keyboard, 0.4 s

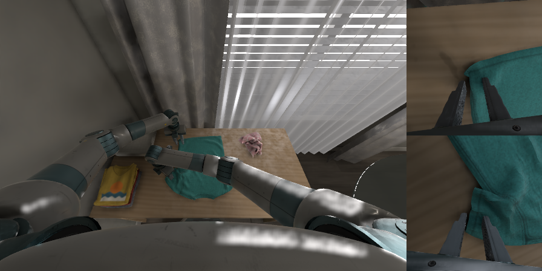R -206 809 275, 5 100 -4, 80 -6 -60, 30. L -164 807 511, 6 100 0, 100 -6 7, 33. Base. Head 0 54. Camera 1590, 0 82 58, 100 0 0

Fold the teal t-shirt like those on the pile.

R> f5 L> f5
